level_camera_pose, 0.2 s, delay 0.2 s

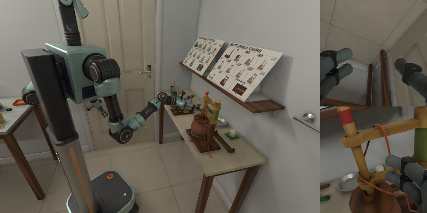R 250 472 905, 98 17 10, 8 15 -99, 97, tips 0 -91 137, 12 23 147, -12 23 147. L -448 697 1125, 29 93 23, -64 1 77, 54, tips 0 36 146, 12 -35 146, -12 -35 147. Base. Camera 758, 1 48 88, 100 -3 0
R562618476598517510508515401097t500500500i500500500m500500500 L388674531529593523436501577054t500500500i500500500m500500500 B500500500

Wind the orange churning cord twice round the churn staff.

R575620481598517506502518402097t500501500
